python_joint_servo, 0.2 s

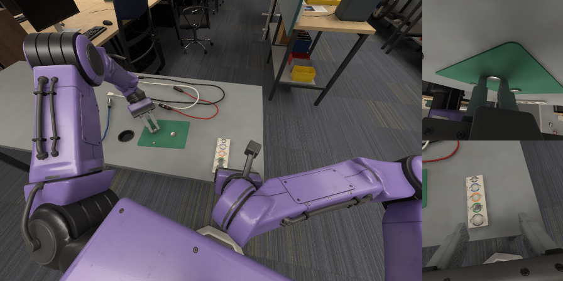R joints 90 13 98 139 -71 -140 -22, 318 38 121, 65 16 -74, 24 -97 0, 75. L joints 129 27 -24 78 54 -108 48, 419 420 21, -34 -61 -71, 85 -52 4, 19. Torso joints 684. Base. Head 23 54. Camera 117 28 530, 54 23 -81, 39 -92 0
right.servo_j([1.577, 0.218, 1.704, 2.426, -1.237, -2.436, -0.390])
right.gripper.move(0.075)
left.servo_j([2.259, 0.469, -0.418, 1.368, 0.946, -1.879, 0.830])
left.gripper.move(0.019)
torso.move(0.684)
base.move(0.000, 0.000, 0.000)
head.move(0.399, 0.947)

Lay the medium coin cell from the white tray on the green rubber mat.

left.servo_j([2.258, 0.469, -0.417, 1.367, 0.946, -1.880, 0.830])
left.gripper.move(0.032)
